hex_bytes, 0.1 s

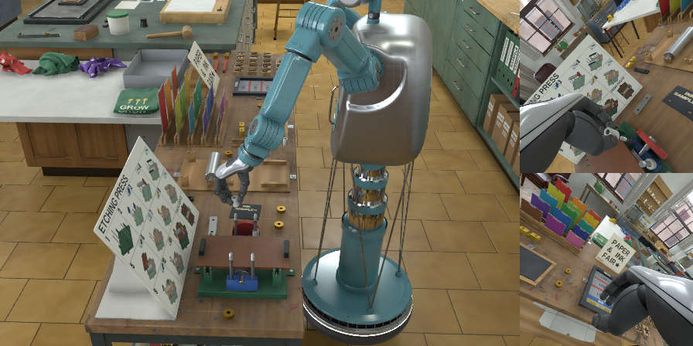R 192 739 2122, 0 100 0, -96 0 29, 27, tips 14 26 124, 21 68 125, 4 68 125. L -61 776 1116, 12 99 -2, 98 -12 -17, 8, tips 15 -36 124, 24 -59 125, 6 -59 125. Base. Camera 949, 0 53 85, 100 0 0

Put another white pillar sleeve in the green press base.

800800800800800800B6F8008008008008008008008008007FB804817800800800FFF7FF8228177FC7F280F8017F380E800800800
